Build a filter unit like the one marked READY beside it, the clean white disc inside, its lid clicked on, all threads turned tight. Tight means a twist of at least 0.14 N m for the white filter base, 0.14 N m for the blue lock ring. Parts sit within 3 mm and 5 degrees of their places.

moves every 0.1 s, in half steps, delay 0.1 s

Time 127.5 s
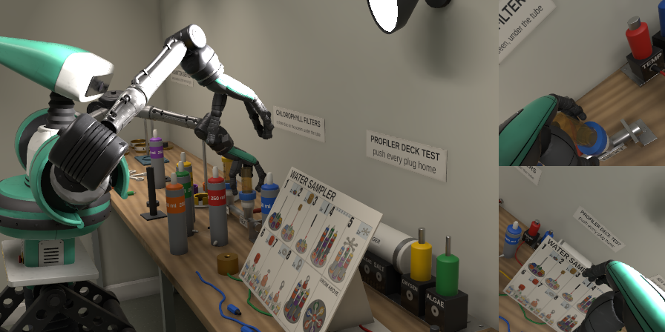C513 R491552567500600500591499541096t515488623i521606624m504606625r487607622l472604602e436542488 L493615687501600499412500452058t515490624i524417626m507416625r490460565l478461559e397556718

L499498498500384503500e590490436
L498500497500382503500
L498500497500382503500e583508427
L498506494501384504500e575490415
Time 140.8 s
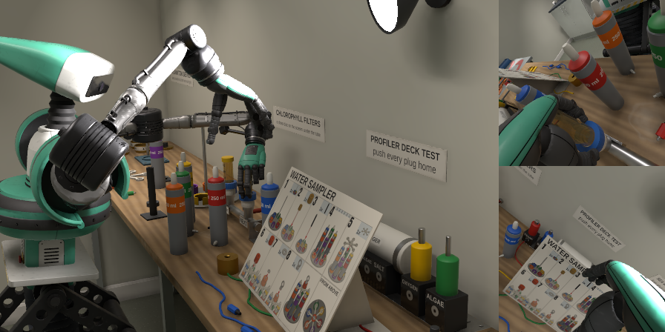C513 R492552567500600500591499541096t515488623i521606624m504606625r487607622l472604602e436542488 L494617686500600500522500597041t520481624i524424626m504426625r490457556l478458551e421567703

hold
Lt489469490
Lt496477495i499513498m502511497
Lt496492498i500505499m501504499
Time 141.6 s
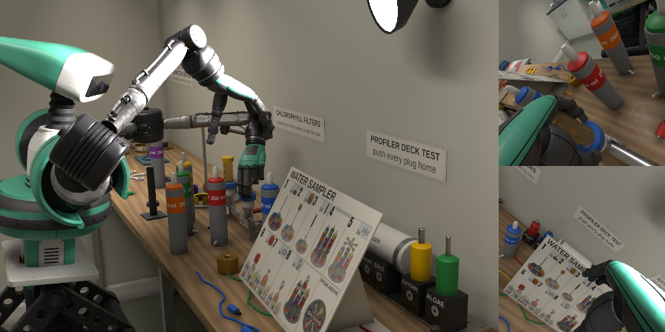C513 R492552566500600500591499541096t515488623i521606624m504606625r487607622l472604602e436542488 L494617686500600500524500597046t521484624i524422626m505424625r490457556l478458551e421567702

Lt498506500i500494500m500495500r500501501l500501501
L500500500t496510500i500492500m501489500r500500503l501502504
Lt496507500i500494500m501492500r500502506l500501503
Li500498500m501496500r500501503l501502505
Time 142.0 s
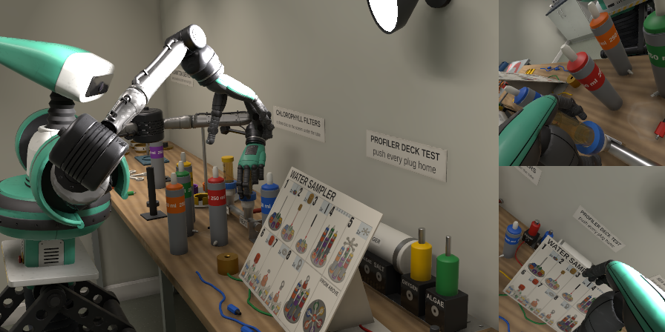C513 R492552567500600500591499541096t515488623i521606624m504606625r487607622l472604602e436542488 L494617686500600500525500597060t518490624i524415626m505416626r490457558l478459553e422567702

Lt498500500m501500500r500503504l500500503
Lr500502504l500500503
L500498500500498500500l500500502
L500490500500494500500
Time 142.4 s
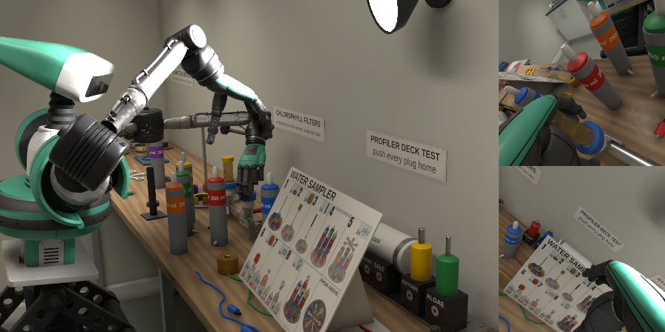C513 R491552567500600500591499541096t515488623i521606624m504606625r487607622l472604602e436542488 L494617686500600500525500597063t516492624i524414626m506414626r490461564l478460557e422567702

L500478500500490500500r500499501
L498454501500478500500r500499501l500500501
L498430501500466500500r500499501e466468529
L497410500500454500500e460456533
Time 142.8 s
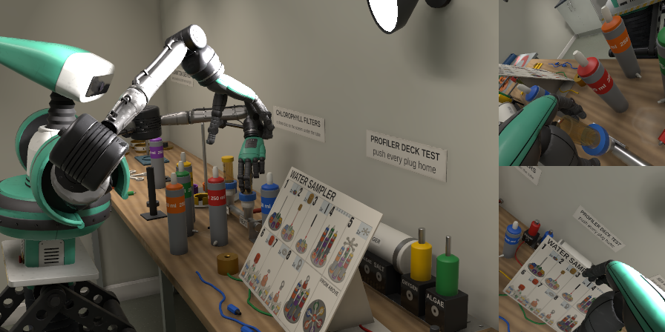C513 R492552567500600500591500541096t515488623i521606624m504606625r487607622l472604602e436542488 L494610686500600500512500599063t516492624i524414626m506414626r490460565l478460559e419566704

L496398501500448500500l501501501e454452532
L489394505500444500500e445452534
L480396509497444500500
L464406518497444500500
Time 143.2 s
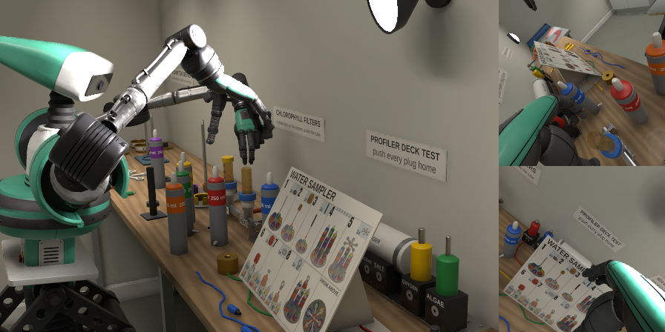C513 R492552566500600500591499541096t515488623i521606624m504606625r487607622l472604602e436542487 L492588687500600501474499597063t516492624i524414626m506414626r490460566l479461560e410556711

L448416530498444501500
L432428539500444500500
L421440544500444500500e394484533
L415454546498444501500e389494527
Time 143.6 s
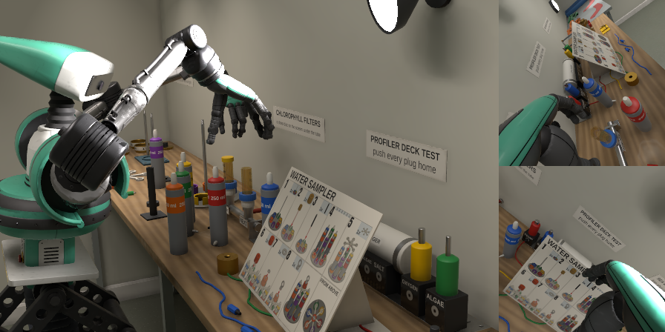C513 R492552567500600501591500541096t515488623i521606624m504606625r487607622l472604602e436542487 L481571693501600500437500578063t516492624i524414626m506414626r490460566l479461560e391550719

L411464548498444501500e392506520
L408470550498446501500e397516514
L407474551498446501500
L407480551500444503500
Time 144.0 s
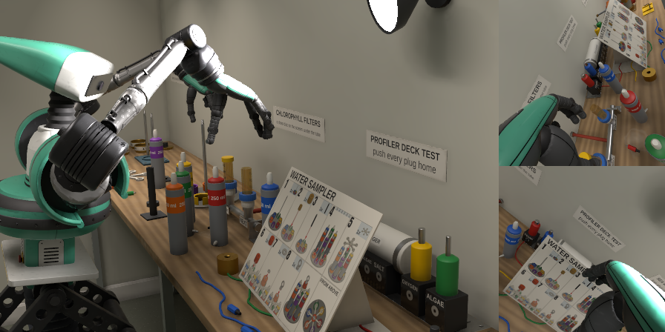C513 R491552567500600500591499541096t515488623i521606624m504606625r487607622l472604602e436542488 L461564704501600500411501546063t516492624i524414626m506414626r490460566l479461560e368551724

L407486551500444503500
L411490551500448503500
L417492546500452503500
L438494534501464502500
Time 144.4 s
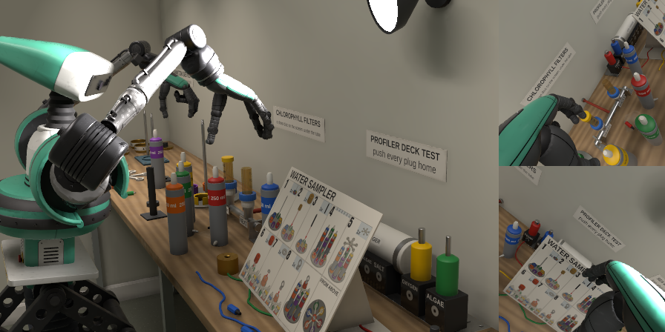C513 R491552567500600501591499541096t515488623i521606624m504606625r487607622l472604602e436542487 L442561715501600499400501508063t516492624i524414626m506414626r490460566l479461560e349559723

L459496522501476502500
L481498511
hold
hold
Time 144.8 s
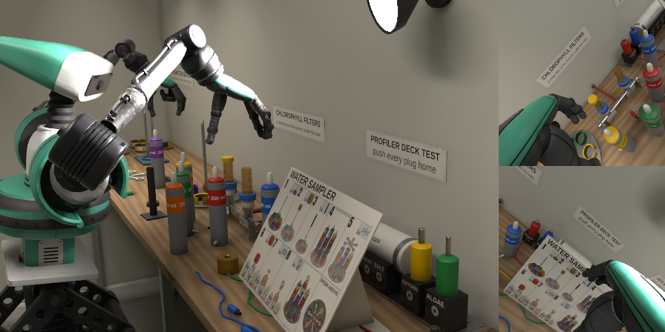C513 R491552567500600500591499541096t515488623i521606624m504606625r487607622l472604602e436542487 L434560719501600500400501492063t516492624i524414626m506414626r490460566l479461560e342564721

hold
hold
L500500500500498500500 B500495500
B500487500
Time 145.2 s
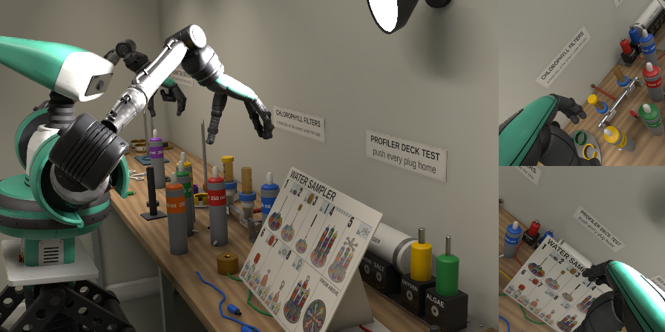C513 R491552567500600500591499541096t515488623i521606624m504606625r487607622l472604602e436542487 L434560719500600500400500493063t516492624i524414626m506414626r490460566l479461560e343563721

B500477500
B500468499
B500459499
B499453500
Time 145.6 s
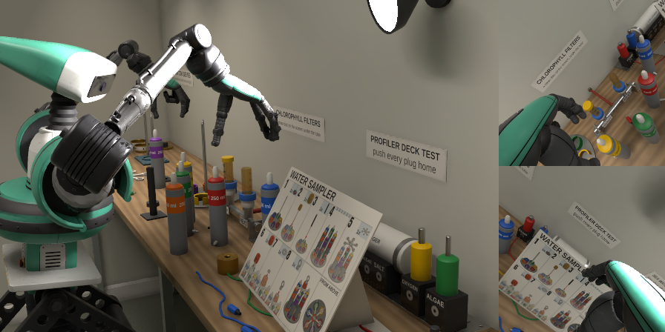C513 R496551557501600500591499541096t515488623i521606624m504606625r487607622l472604602e440542479 L439561709501600500400501492063t516492624i524414626m506414626r490460566l479461560e346563713

B499448500
B499445499
B500443499
B500443500
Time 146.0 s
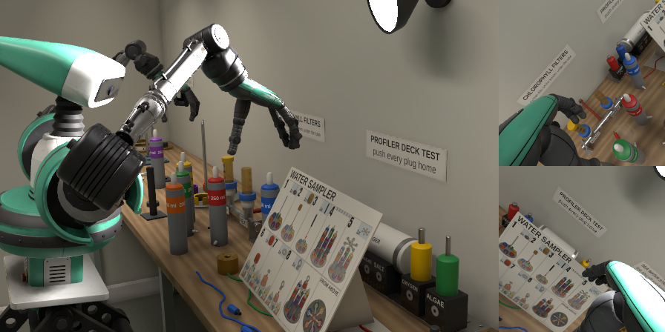C513 R505552536500600500591499541096t515488623i521606624m504606625r487607622l472604602e448542459 L448561688501600500400501492063t516492624i524414626m506414626r490460566l479461560e355563693

B500444500
B500447499
B500452499
B499459499
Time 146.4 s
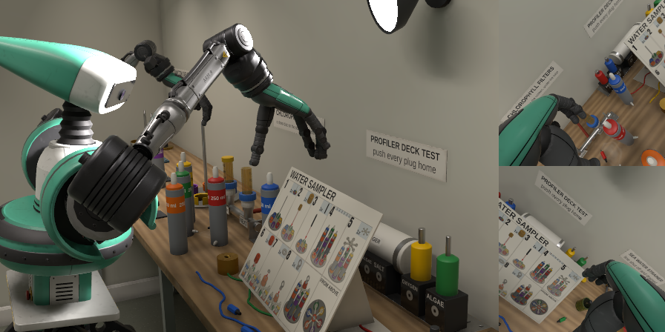C513 R515552513500600501591499540096t515488623i521606624m504606625r487607622l472604602e458542437 L458560666500600500400500492063t516492624i524414626m506414626r490460566l479461560e365563672

B499466500
B500474500
B500483500
B500492500
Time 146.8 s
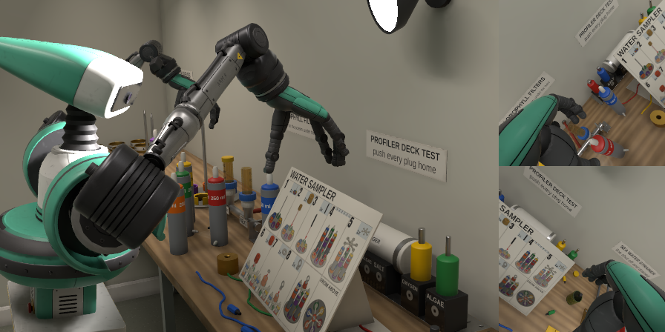C513 R520552501500600501591499540096t515488623i521606624m504606625r487607622l472604602e464542423 L463560653500600500400500492063t516492624i524414626m506414626r490460566l479461560e372563658

hold
hold
hold
hold
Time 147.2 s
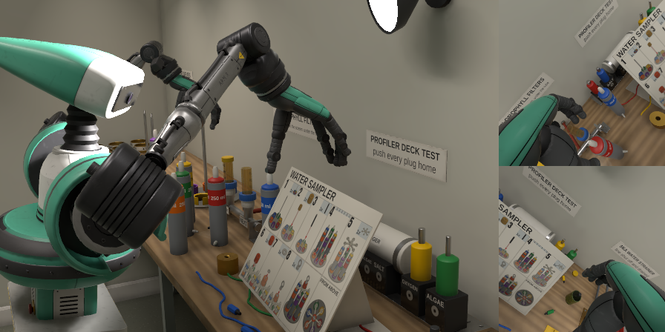C513 R520551501500600500591499540096t515488623i521606624m504606625r487607622l472604602e465542422 L464561653501600500400501492063t516492624i524414626m506414626r490460566l479461560e372563656

hold
hold
hold
hold
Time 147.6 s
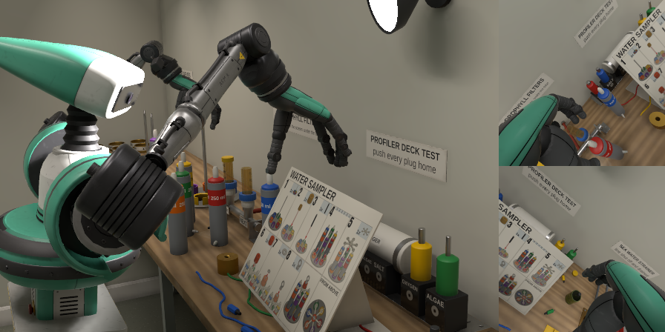C513 R520552500500600500591499540096t515488623i521606624m504606625r487607622l472604602e465542422 L464560653500600500400500492063t516492624i524414626m506414626r490460566l479461560e372563656

hold
hold
Rr500499500
Ri501500500m501500500r500482501l500495503
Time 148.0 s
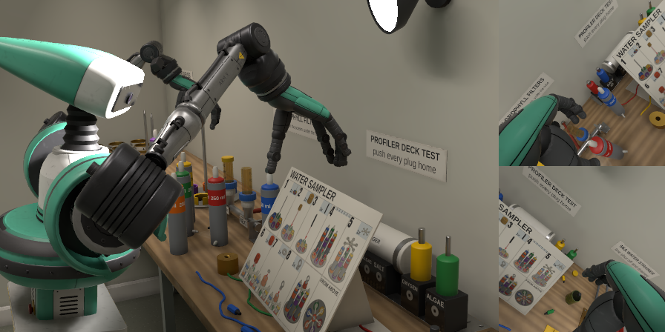C513 R520552500500600500591499540096t515488623i521606624m504606625r487607622l472604602e465542422 L464561653501600500400501492063t516492624i524414626m506414626r490460566l479461560e372563656

Ri502500500r501452490l503467506
Rm502500500r502437461l507440489
Ri502500500r502456449l507442460
Rr501482461l502470454
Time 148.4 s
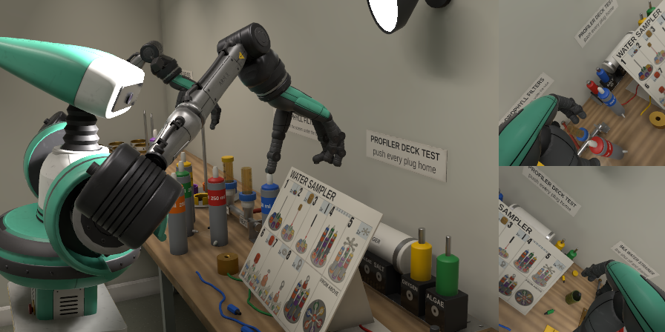C513 R520552500500600500591499540096t515488623i523605624m505606625r489547598l477555602e465542422 L464561653501600500400501492063t516492624i524414626m506414626r490460566l479461560e372563656

Rr501498480l500494469
Rl501502489
Rr500500495l501500496
R503498498r500500498
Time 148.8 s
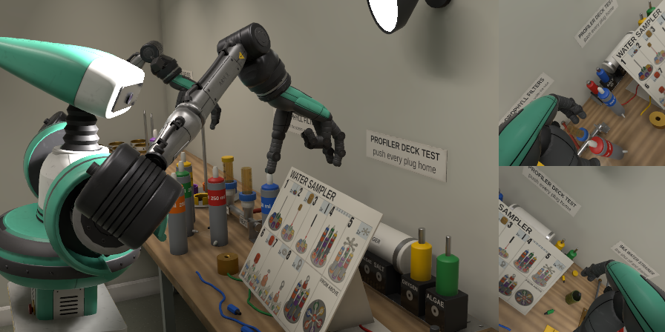C513 R520552500500600500591499540096t515488623i524605624m506606625r490540568l478539561e465542422 L464560653501600500400501492063t516492624i524414626m506414626r490460566l479461560e372563656

R510494490504502499500l500500499
R521490478509502499500e504524492
R533486467512502499500e506530491
R543484457513504498500e510538490
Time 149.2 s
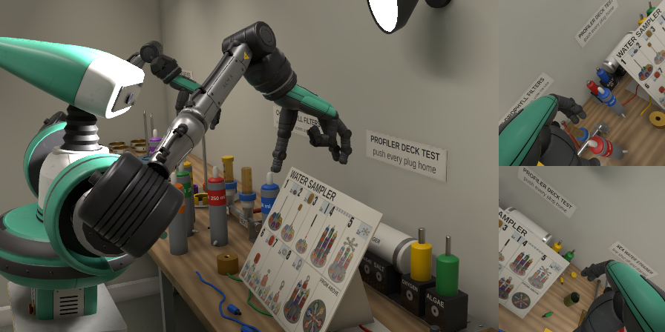C513 R524550498501600505592497540096t515488623i524605624m506606625r490540566l479539560e465544421 L464561653501600500400501492063t516492624i524414626m506414626r490460566l479461560e372563656

R553486450516504498500e516546491
R562492446518502497500e524554495
R569500449518500497500e533558501
R575510454514498500500e543558509
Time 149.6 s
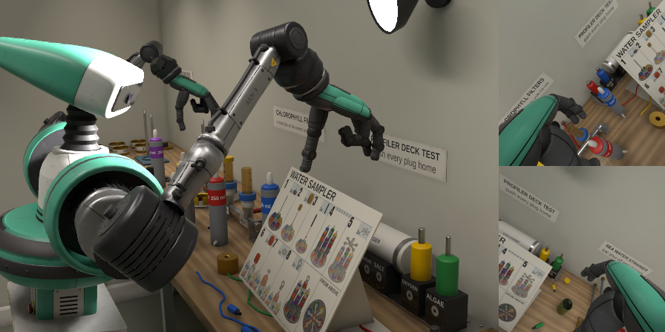C513 R536548487502598517592492537096t515488623i524605624m506606625r490540566l479539560e469554419 L464561653501600500400501492063t516492624i524414626m506414626r490460566l479461560e372563656

R579518463513494501500e552552517
R583526478508492501500e557546526 Le498500501
R581528497504490502500e563538534
R580526517500486500500e567522543
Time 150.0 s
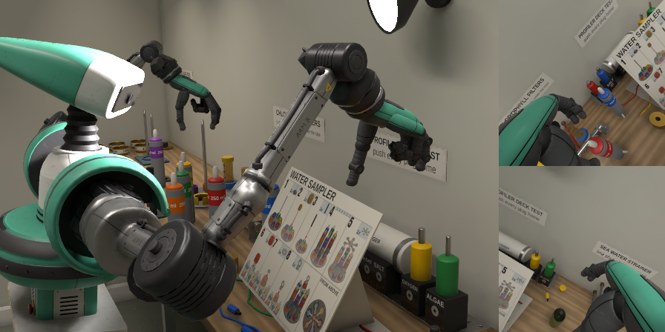C513 R552552481499596526591490541096t515488623i524605624m506606625r490540566l479539560e479566423 L464560653501600500400501492063t516492624i524414626m506414626r490460566l479461560e372563656

R575526530493484500500e563512548
R567520539486484498500e561496552
R557514546483484497500e555490554
R548506547482484495500e546482551
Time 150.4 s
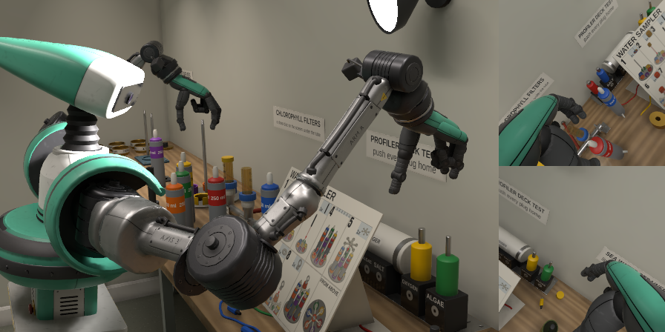C513 R568557488496598520585493552096t515488623i524605624m506606625r490540566l479539560e493568434 L464561653500600500400500492063t516492624i524414626m506414626r490460566l479461560e372563656

R540498543481486494500e538472547
R531492534480488492500e528472539
R522490528481492494500e521474534
R515490521487494495500e516480526
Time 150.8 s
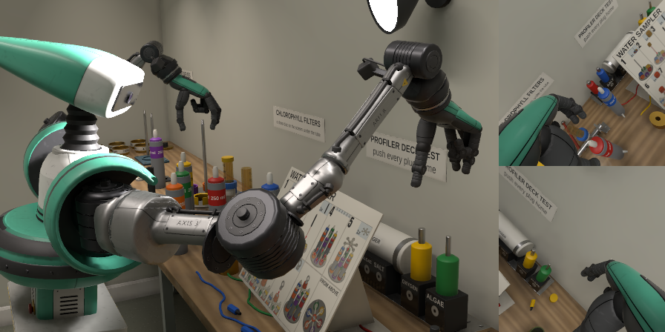C513 R576557496498600506579498561096t515488623i524605624m506606625r490540566l479539560e502563444 L464561653500600500400500492063t516492624i524414626m506414626r490460566l479461560e372563656

R509492513490496497500e511486519
Re506492508
R500498500
hold
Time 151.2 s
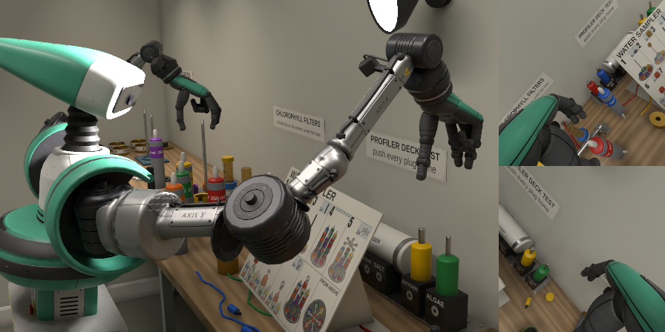C513 R577556499500600500578501563096t515488623i524605624m506606625r490540566l479539560e504559448 L464561653501600500400501492063t516492624i524414626m506414626r490460566l479461560e373564656

R500496500
hold
R505502504t500505501i500492501m500495500
R517506507500498500500t500510501i500486501m500489500
R532516514500496500500t500511501i500486500m500488500
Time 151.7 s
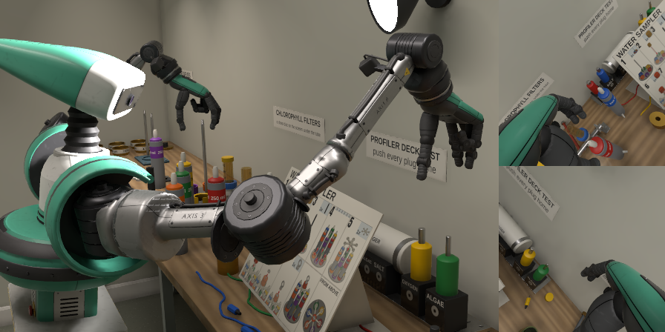C513 R578555499500600500578500563096t515489623i524603625m506605625r490540566l479539560e505560449 L464560653501600500400501492063t516492624i524414626m506414626r490460566l479461560e373564656

R548530520499494498500t500513500i500489500m500488500
R560548526499494498500t500512500i500488500m500488500
R563564527500492500500t500513500i500494500m500488500
R556574524500492500500t500506500i500495500m500495500
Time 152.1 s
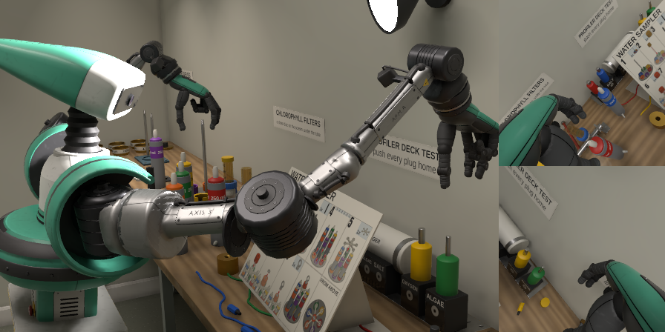C513 R587562503500600500575500566068t515504624i524586625m506590625r490540566l479539560e508560456 L464560653501600500400501492063t516492624i524414626m506414626r490460566l479461560e373564656

R548584520500492497500t500505500i500498500m500495500
R540588516500492497500i500497500m500498500
R532592511500492500500t500513499i499492500m500493499r500501498l500500498
R525594512500492500500t500501500i500499500m500499500r500501500l501500500e503528510
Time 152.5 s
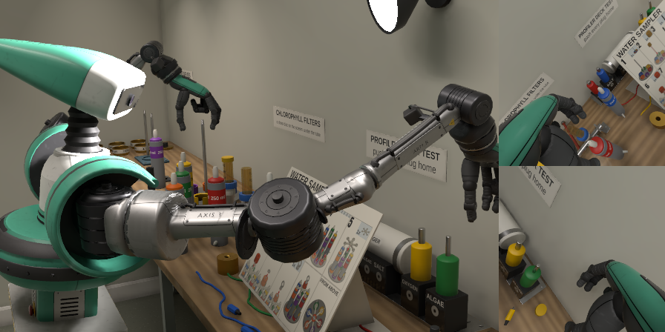C513 R598579508500600500571500571054t515512624i524581625m506582625r490540566l479539560e511565462 L464561653501600500400501492063t516492624i524414626m506414626r490460566l479461560e373564656

R521598509500492497500i500502500
R517598507500492497500r500500501l500500501
R513602505500492500500i500502500
R512598504500492500500
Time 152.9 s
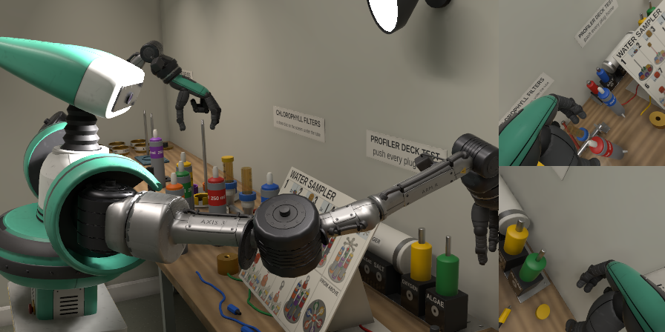C513 R603601510500600500566500575051t515514624i524580625m506580625r490541566l479539559e512572465 L464561653500600500400500492063t516492624i524414626m506414626r490460566l479461560e372563656

R510598503500492500500
R506596501500492500500
R503590500500492497500
R503576500500494497500
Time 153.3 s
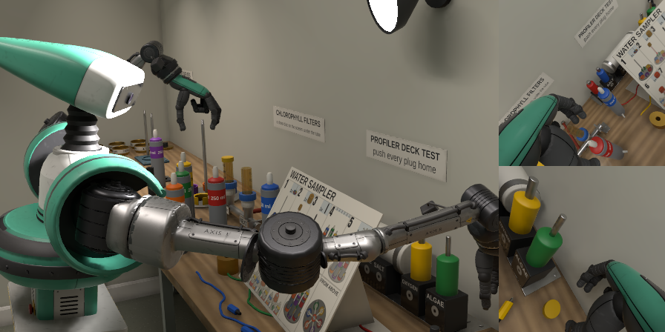C513 R605622511499600500562501579052t515513624i524580625m506581625r490540566l478539560e512580469 L464561653500600500400500492063t516492624i524414626m506414626r490460566l479461560e372563656

R501552502
R501530502500498500500
hold
hold
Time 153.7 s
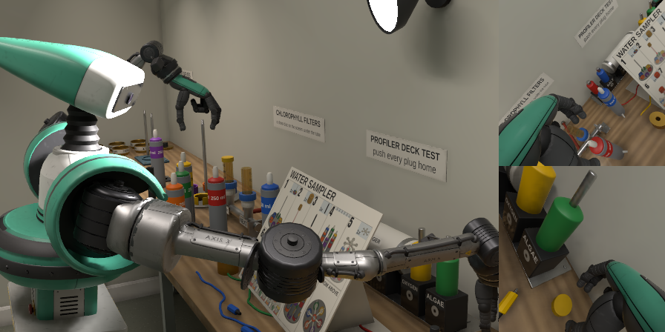C513 R606634511500600500559500581052t515513624i524580625m506581625r490540566l478539560e512585472 L464561653501600500400501492063t516492624i524414626m506414626r490460566l479461560e372563656

hold
hold
hold
R497504502
R495512506
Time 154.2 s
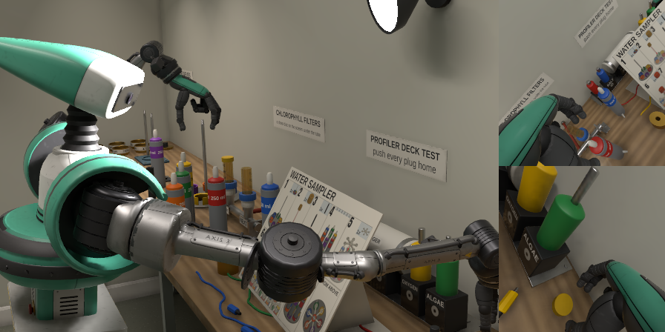C513 R606635511500600500559500581052t515513624i524580625m506581625r490540566l478539560e512585472 L464561653501600500400501492063t516492624i524414626m506414626r490460566l479461560e372563656

R493522507
R493530510
R495534506
R498530504
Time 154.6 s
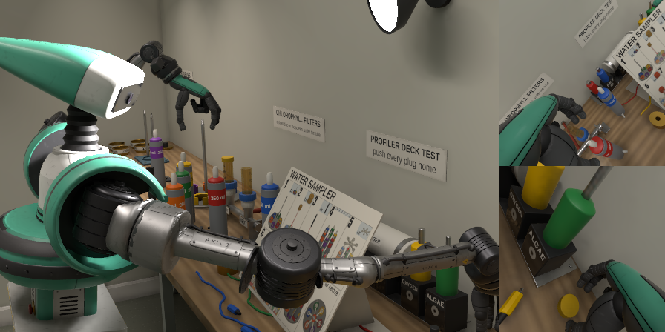C513 R604639512500600500559500581052t515513624i524580625m506581625r490540566l478539560e511587471 L464561653501600500400501492063t516492624i524414626m506414626r490460566l479461560e372563656

R498522501
R500514500498500501500
hold
R500500500500500500500
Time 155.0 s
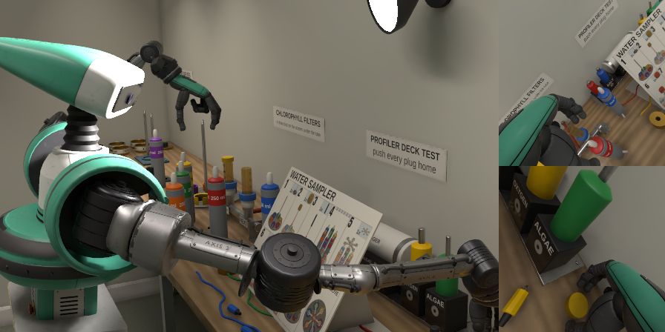C513 R604644513500600500559500581052t515513624i524580625m506581625r490540566l478539560e511589473 L464561653500600500400500492063t516492624i524414626m506414626r490460566l479461560e372563656

hold
hold
R500500500t500505500i500495500m500495500
R500502500
Rt500505500i500495500m500495500
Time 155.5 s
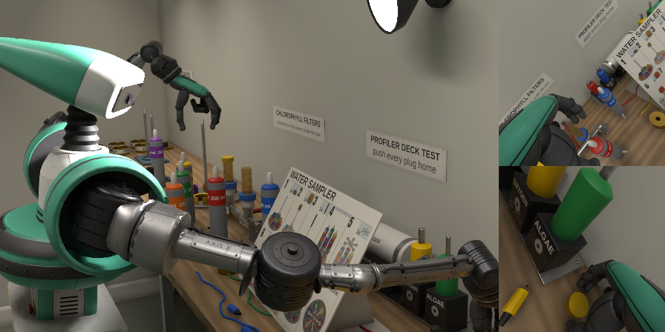C513 R604644513500600500559500581051t515514624i524580625m506580625r490540566l478539560e511589473 L464560653501600500400501492063t516492624i524414626m506414626r490460566l479461560e372563656

Rt500504500i500495500m500495500
Rt500504500i500495500m500495500
Rt500504500i500495500m500495500
Rt500504500i500495500m500495500
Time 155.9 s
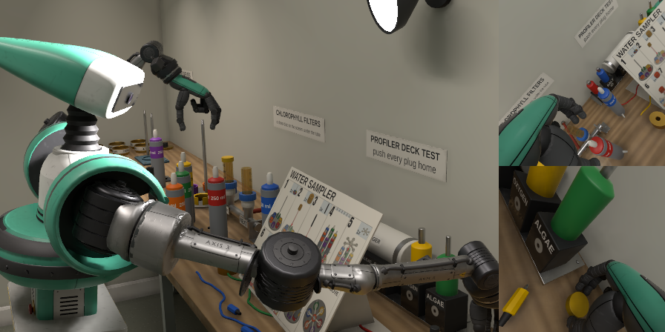C513 R604645513500600500559500581038t515520624i524573625m506573625r490540566l478539560e511589473 L464561653500600500400501492063t516492624i524414626m506414626r490460566l479461560e372563656

Rt500499500i500495500m500499500
Ri500497500
Rt500509498i500497499m500496498r500500499l501500499
Rt501517497i499495499m500493498r500500497l501500497
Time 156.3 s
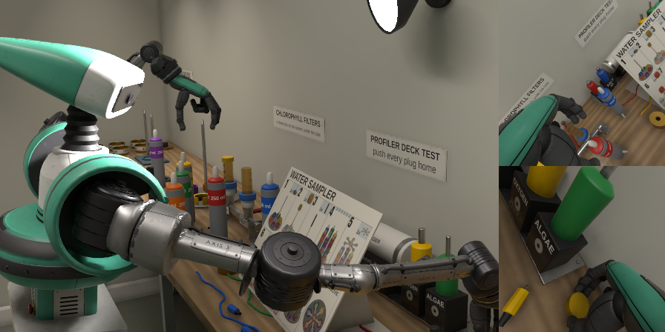C513 R604645513500600500559500581035t515519625i524568626m506570626r490540566l478539560e511589473 L464561653501600500400501492063t516492624i524414626m506414626r490460566l479461560e372563656

R500498500t501512498i499497499m500495499
R498490501500502500500t501512498i499495499m500494499r500500497l501500497
R498476501t501513497i499494498m500492497r500500497l501501497e500488483
R497454500500506500500t501514497i499493498e499482474
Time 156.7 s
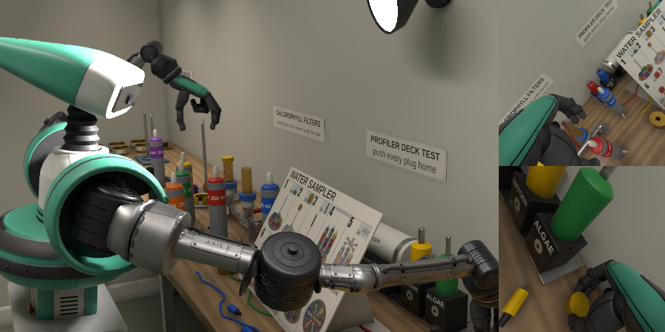C513 R604644513500600500559500580032t515522624i524569626m506570626r490540563l479539557e511589473 L464561653500600500400500492063t516492624i524414626m506414626r490460566l479461560e372563656

R497432500500510500500r500500497l500500498e499478471
R496412505500510500500t501515497m500493498r500500497l500500498e498472472
R494402509500512500500l500500498e500468476
R490398514500514500500r500501497l500501498e499466478
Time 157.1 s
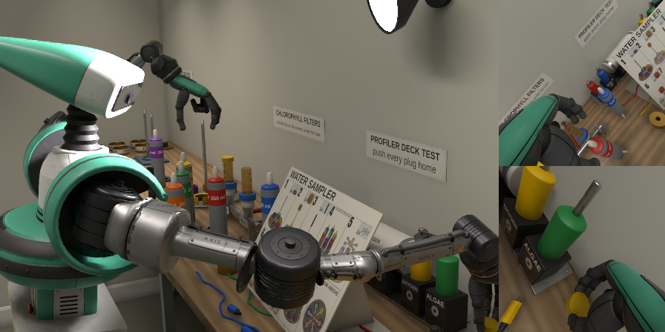C513 R604631513500600500564500577032t515522624i523568625m506569625r490540560l479540554e511584467 L464560653500600500400500492063t516492624i524414626m506414626r490460566l479461560e372563656

R487398519501514502500t501517496i499493498m500492497e502462486
R481400525501514502500t502519495i499492498m500491497l500501499e501466492
R478402531500514500500t502521495i499491498m500490497r499501499l500501499e502468496
R472406540500512500500
